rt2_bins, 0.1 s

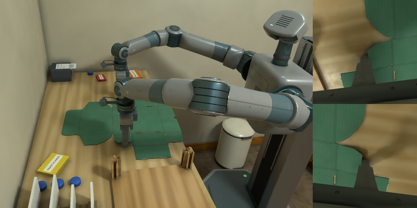R 737 -234 14, 0 0 -100, 11 -99 0, 0. L 694 157 15, 0 0 -100, 11 -99 0, 0. Base. Camera 662 1001 711, -8 -86 -51, -100 6 7

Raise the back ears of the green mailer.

0 128 132 136 128 128 128 255 129 124 135 128 128 128 255 128 128 128
